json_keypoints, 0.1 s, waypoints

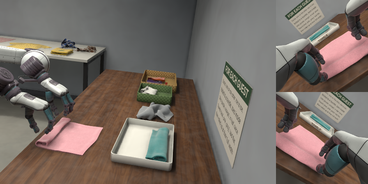R 739 -14 867, 20 0 -98, 98 5 20, 29, tips 22 33 153, 30 83 155, 5 83 154. L 745 164 866, 20 -1 -98, -98 9 -20, 30, tips 21 -33 153, 30 -82 155, 6 -83 154. Base. Camera 1219 -923 1402, -10 94 -33, 99 14 9
{"right": {"points": [715.2, -14.0, 984.9, 715.1, -15.6, 862.4, 763.5, -13.3, 872.3], "thumb": [21.7, 33.2, 153.3], "index": [29.6, 83.1, 154.7], "middle": [5.4, 82.9, 154.4]}, "left": {"points": [721.1, 165.2, 983.5, 720.9, 166.8, 861.0, 769.3, 162.2, 870.9], "thumb": [21.4, -32.6, 153.2], "index": [30.3, -82.5, 155.0], "middle": [6.0, -82.9, 154.2]}, "base": [0.0, 0.0, 0.000]}

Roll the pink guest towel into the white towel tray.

{"right": {"points": [711.2, -13.1, 985.3, 711.3, -15.4, 862.8, 759.8, -12.9, 872.8], "thumb": [21.8, 33.4, 153.4], "index": [29.5, 83.2, 154.7], "middle": [5.5, 82.4, 154.8]}, "left": {"points": [718.2, 165.9, 983.7, 718.6, 167.7, 861.2, 766.5, 163.1, 871.2], "thumb": [21.5, -33.8, 153.0], "index": [30.2, -81.9, 154.7], "middle": [6.0, -82.5, 154.7]}, "base": [-0.2, 0.0, 0.000]}
